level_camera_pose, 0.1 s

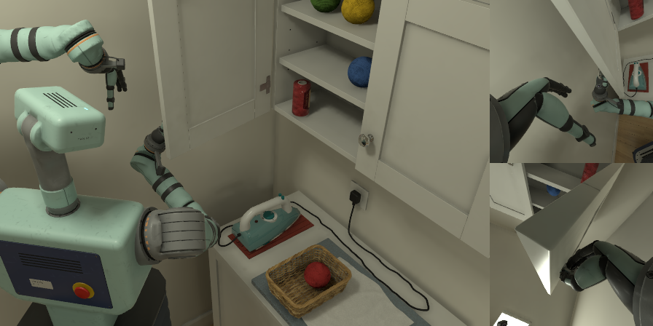R -206 652 1136, 8 -87 -48, 72 -28 63, 11, tips 16 30 102, 17 49 103, 3 57 104. L -316 552 1053, 4 100 -2, -8 -2 -100, 81, tips 13 10 103, 18 -89 104, 3 -89 105. Camera 1253, 0 58 81, 100 1 0
R448663534508413452572472563011t500500500i500500500m500500500 L421638513504600498492498400081t500500500i500500500m500500500

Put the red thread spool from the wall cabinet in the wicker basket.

R441663544500408460580476555000t500518492i500489496m501490497
